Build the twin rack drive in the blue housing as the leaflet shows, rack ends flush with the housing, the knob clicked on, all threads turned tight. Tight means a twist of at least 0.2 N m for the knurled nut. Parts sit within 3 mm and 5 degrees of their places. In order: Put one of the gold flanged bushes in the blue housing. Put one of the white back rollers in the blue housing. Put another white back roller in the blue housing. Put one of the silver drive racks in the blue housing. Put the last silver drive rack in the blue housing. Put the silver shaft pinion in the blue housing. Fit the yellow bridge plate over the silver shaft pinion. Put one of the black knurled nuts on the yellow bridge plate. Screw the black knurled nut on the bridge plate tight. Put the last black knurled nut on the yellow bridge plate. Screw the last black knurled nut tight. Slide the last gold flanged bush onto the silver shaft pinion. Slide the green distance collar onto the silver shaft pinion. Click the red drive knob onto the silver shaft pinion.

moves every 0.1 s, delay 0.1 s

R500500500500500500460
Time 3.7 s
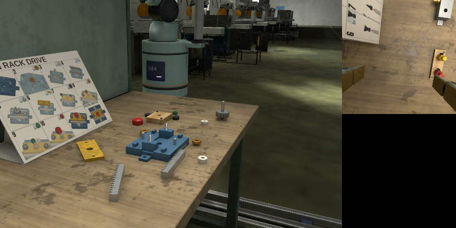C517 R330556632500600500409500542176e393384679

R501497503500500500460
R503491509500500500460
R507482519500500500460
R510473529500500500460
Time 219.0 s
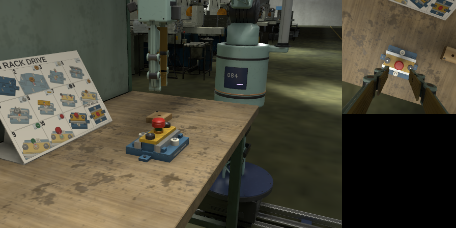C517 R492544479500600500525500597058e539411575

done
